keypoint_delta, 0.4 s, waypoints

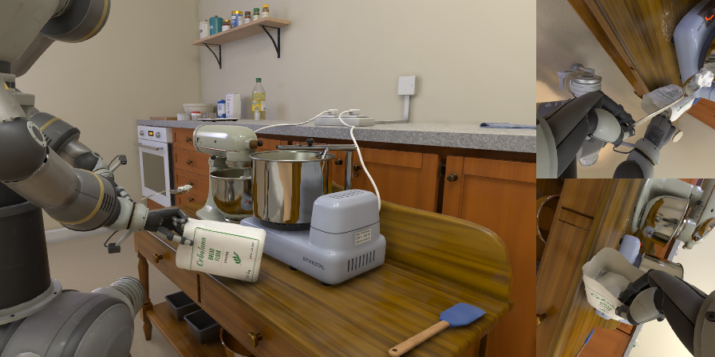R -182 297 798, 85 42 -32, 35 -1 94, 0, tips 13 33 104, 20 43 105, 5 44 105, -9 36 46, -18 35 43. L -362 230 907, 70 -3 -71, -16 -98 -11, 0, tips 13 -35 104, 20 -44 106, 5 -44 105, -9 -36 47, -18 -36 43. Camera 408, 0 18 98, 100 1 0

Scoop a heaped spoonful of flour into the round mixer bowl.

R502500500498501498498501498t505516493i498491496m499493497r500500501l500500500 L527462497544499557543499559t501480491i496515492m500505498r500501500l500500500
